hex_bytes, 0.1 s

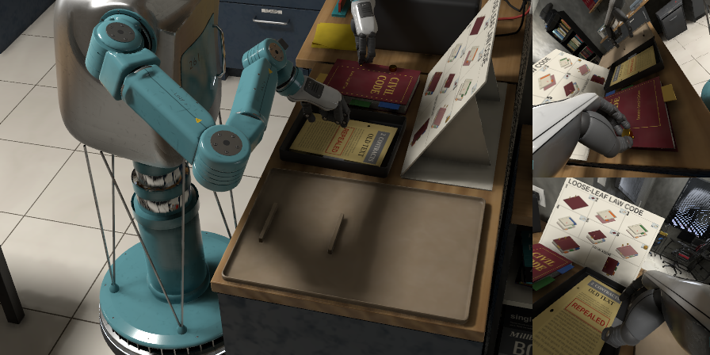R 76 1040 1470, 12 94 31, 93 0 -36, 37, tips 15 11 124, 15 82 126, 6 43 74. L 181 1087 1805, -1 100 0, -23 0 97, 11, tips 15 -35 124, 24 -61 125, 6 -60 124. Base. Camera 1143, -3 63 78, 100 5 0

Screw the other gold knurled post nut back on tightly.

8008008008008008009EA8008008008008008008008008007FF80281B800800800FFF800800800800800800800800800800800800
